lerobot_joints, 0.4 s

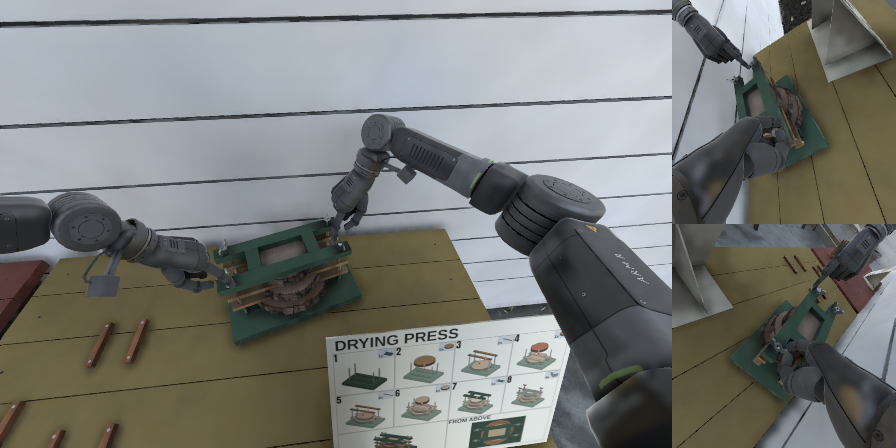R joints 79 18 -79 62 100 -85 -73, 521 -68 208, 9 -20 -98, -41 88 -22, 0, tips 32 78 94, 29 117 118, 6 40 64, -10 37 59, -22 37 55. L joints -44 120 21 121 110 -34 -28, 348 274 208, -9 20 -98, -41 88 21, 0, tips 33 -78 94, 30 -117 119, 5 -40 64, -10 -37 59, -22 -37 55. Torso joints 392. Base. Camera 72 -1 684, 68 -3 -73, -4 -100 0
{"right_j1.pos": 79.0, "right_j2.pos": 18.3, "right_j3.pos": -78.8, "right_j4.pos": 62.2, "right_j5.pos": 100.3, "right_j6.pos": -84.5, "right_j7.pos": -72.9, "right_grip.pos": 0, "right_thumb_x.pos": 32.3, "right_thumb_y.pos": 78.3, "right_thumb_z.pos": 94.3, "right_index_x.pos": 28.9, "right_index_y.pos": 116.7, "right_index_z.pos": 118.2, "right_middle_x.pos": 5.6, "right_middle_y.pos": 40.1, "right_middle_z.pos": 64.1, "right_ring_x.pos": -9.9, "right_ring_y.pos": 37.5, "right_ring_z.pos": 58.9, "right_little_x.pos": -22.2, "right_little_y.pos": 37.5, "right_little_z.pos": 54.7, "left_j1.pos": -43.7, "left_j2.pos": 120.3, "left_j3.pos": 21.4, "left_j4.pos": 121.2, "left_j5.pos": 109.7, "left_j6.pos": -34.3, "left_j7.pos": -28.3, "left_grip.pos": 0, "left_thumb_x.pos": 32.8, "left_thumb_y.pos": -78.0, "left_thumb_z.pos": 94.3, "left_index_x.pos": 29.6, "left_index_y.pos": -117.3, "left_index_z.pos": 118.5, "left_middle_x.pos": 5.5, "left_middle_y.pos": -40.0, "left_middle_z.pos": 64.0, "left_ring_x.pos": -9.8, "left_ring_y.pos": -37.5, "left_ring_z.pos": 58.7, "left_little_x.pos": -21.9, "left_little_y.pos": -37.1, "left_little_z.pos": 54.9, "t1.pos": 392.3, "forward.pos": 0.0, "left.pos": 0.0, "turn_left.pos": 0.0}

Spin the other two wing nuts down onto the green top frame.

{"right_j1.pos": 78.9, "right_j2.pos": 19.8, "right_j3.pos": -78.5, "right_j4.pos": 62.7, "right_j5.pos": 100.3, "right_j6.pos": -85.0, "right_j7.pos": -73.6, "right_grip.pos": 0, "right_thumb_x.pos": 32.2, "right_thumb_y.pos": 78.4, "right_thumb_z.pos": 94.2, "right_index_x.pos": 27.2, "right_index_y.pos": 107.7, "right_index_z.pos": 122.3, "right_middle_x.pos": 5.6, "right_middle_y.pos": 40.1, "right_middle_z.pos": 64.0, "right_ring_x.pos": -9.9, "right_ring_y.pos": 37.5, "right_ring_z.pos": 58.7, "right_little_x.pos": -21.8, "right_little_y.pos": 37.5, "right_little_z.pos": 54.9, "left_j1.pos": -42.6, "left_j2.pos": 118.3, "left_j3.pos": 20.5, "left_j4.pos": 120.3, "left_j5.pos": 110.7, "left_j6.pos": -36.0, "left_j7.pos": -31.4, "left_grip.pos": 0, "left_thumb_x.pos": 32.8, "left_thumb_y.pos": -78.2, "left_thumb_z.pos": 94.5, "left_index_x.pos": 31.0, "left_index_y.pos": -110.5, "left_index_z.pos": 121.8, "left_middle_x.pos": 5.5, "left_middle_y.pos": -39.9, "left_middle_z.pos": 63.9, "left_ring_x.pos": -9.8, "left_ring_y.pos": -37.5, "left_ring_z.pos": 58.5, "left_little_x.pos": -21.8, "left_little_y.pos": -37.4, "left_little_z.pos": 55.0, "t1.pos": 393.0, "forward.pos": 0.0, "left.pos": 0.0, "turn_left.pos": 0.0}
